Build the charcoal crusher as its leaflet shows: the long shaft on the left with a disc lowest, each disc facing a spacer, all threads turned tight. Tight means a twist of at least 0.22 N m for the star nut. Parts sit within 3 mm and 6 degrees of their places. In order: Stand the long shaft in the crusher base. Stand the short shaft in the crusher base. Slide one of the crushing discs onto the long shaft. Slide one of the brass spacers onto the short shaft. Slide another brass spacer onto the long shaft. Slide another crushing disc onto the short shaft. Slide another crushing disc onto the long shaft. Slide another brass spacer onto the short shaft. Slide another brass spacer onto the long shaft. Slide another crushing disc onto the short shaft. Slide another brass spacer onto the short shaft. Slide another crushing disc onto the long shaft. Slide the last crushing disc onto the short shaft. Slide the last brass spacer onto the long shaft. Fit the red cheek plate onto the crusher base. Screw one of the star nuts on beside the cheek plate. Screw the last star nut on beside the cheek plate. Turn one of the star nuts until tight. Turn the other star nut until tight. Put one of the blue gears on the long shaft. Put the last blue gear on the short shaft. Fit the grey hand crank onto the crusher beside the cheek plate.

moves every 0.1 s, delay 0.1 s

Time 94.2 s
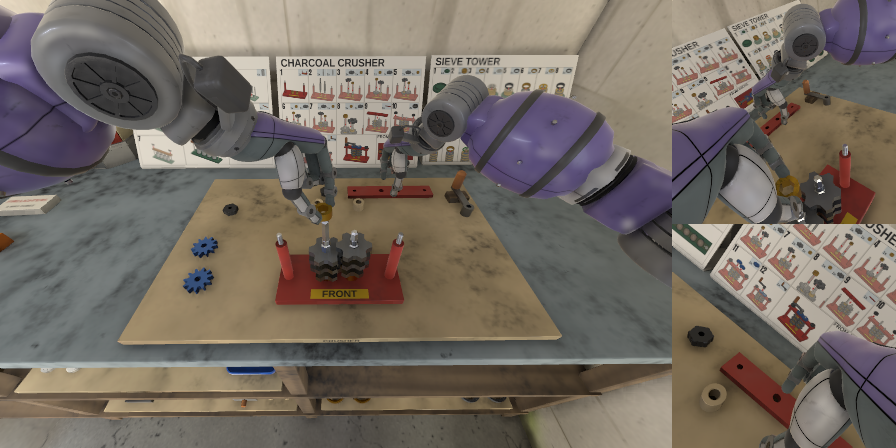C546 R532582366495600498483501599031t515515624i515579625m506543574r490540566e589544287 L495553310530594484451501413010t515471624i515435625m507455563r490458556e397528279 E500545

R508509521501510496500
R504505510501505498500
R501502503
hold
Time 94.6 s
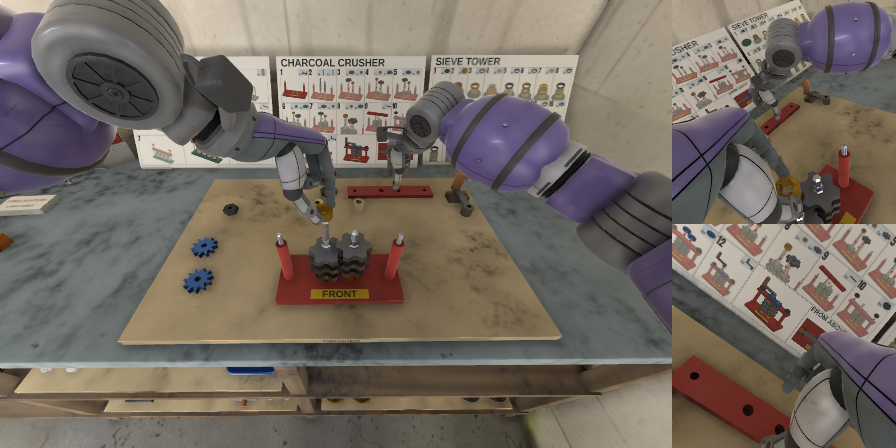C546 R536586376500600500498500600031t515515624i515579625m506543574r490540566e582544291 L495553310530594483451500413010t515471624i515435625m507455563r490458556e397528279 E500545

hold
Rt500499500i500502501m500500501
Rt500493501i501509502m499501512
Rt500484501i504516501m498510532
Rt500478499i505522498m499539546
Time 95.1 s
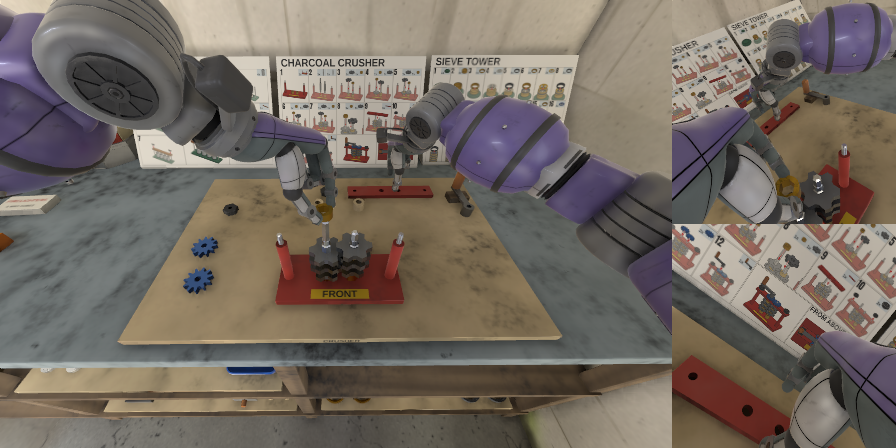C546 R536586376500600500499500600035t515513625i515582626m506543577r490540566e582544291 L495553310530594483451500413010t515471624i515435625m507455563r490458556e397528279 E500545

Rt500480498i506515498m501559537
Ri505510498m502545518
Rm502528502
Rm500511499
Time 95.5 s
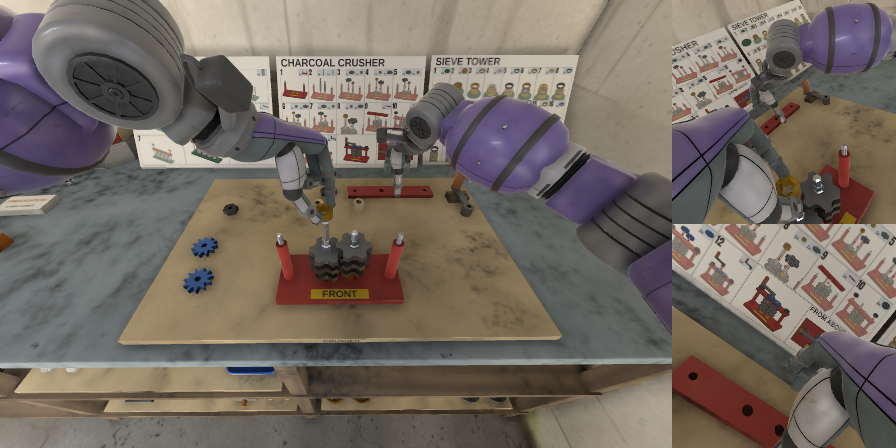C546 R536586376500600500498500600095t515489623i522604625m506596626r490540566e582544291 L495553310530594483451500413010t515471624i515435625m507455563r490458556e397528279 E500545

hold
hold
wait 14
Lt500489497m500499499r500499499
hold
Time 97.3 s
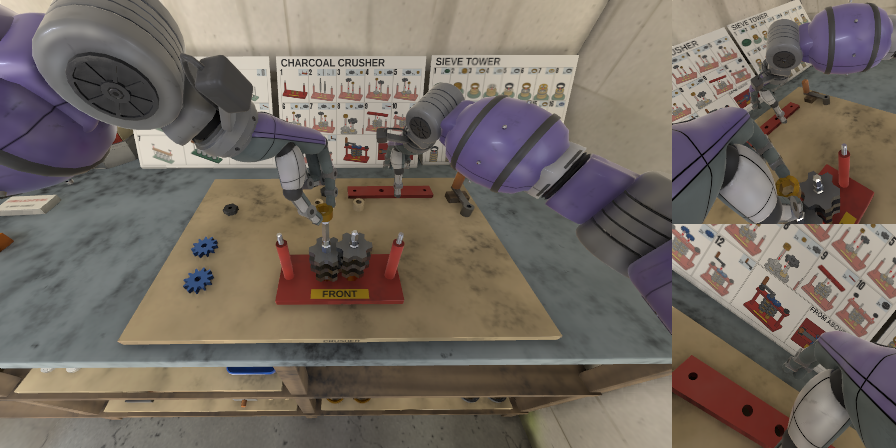C546 R536586376500600500498500600096t515488623i524606624m506606625r490540566e582544291 L495553310530594483451500413010t515471624i515435625m507455563r490458556e397528279 E500545

hold
hold
hold
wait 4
Rt500508502i500498501m500497500 L501503501
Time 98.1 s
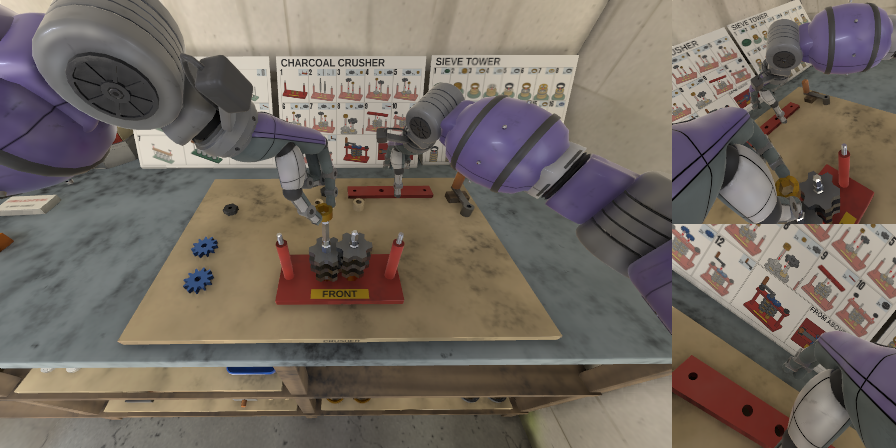C546 R536586376500600500498500600096t515488623i524606624m506606625r490540566e582544291 L495553310530594483451500413011t515471624i515435625m507454562r490457555e397528279 E500545

R500501500t500513502i500492501m500492500 L502508501
Rt500516501i500489501m500488500 L502516500
Rt500512500i500488500m500488500 L501523500
Rt500510499i500489499m500488500 L499526500
